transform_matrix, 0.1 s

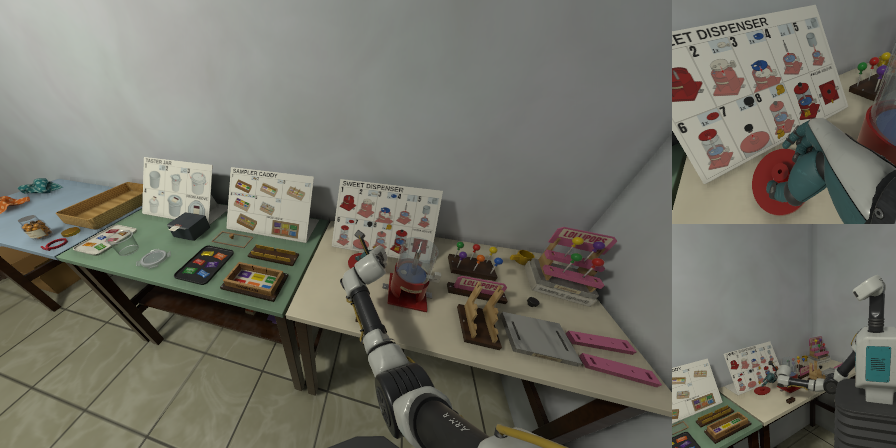R 671 -314 69, 70 19 -69, 26 -97 0, 35, tips 15 12 124, 15 81 125, 6 43 74, -10 40 66, -21 39 60. Base. Camera 91 -28 681, 78 -22 -59, -27 -96 1
matrix: 0.666 0.260 0.699 0.671 0.180 -0.966 0.188 -0.314 0.724 0.000 -0.690 0.069; gripper: 0.035; thumb: 0.015 0.012 0.124; index: 0.015 0.081 0.125; middle: 0.006 0.043 0.074; ring: -0.010 0.040 0.066; little: -0.021 0.039 0.060
base: 0.000 0.000 0.000

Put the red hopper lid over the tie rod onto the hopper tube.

matrix: 0.667 0.258 0.699 0.670 0.177 -0.966 0.187 -0.314 0.724 -0.001 -0.690 0.059; index: 0.015 0.081 0.126; ring: -0.010 0.040 0.065
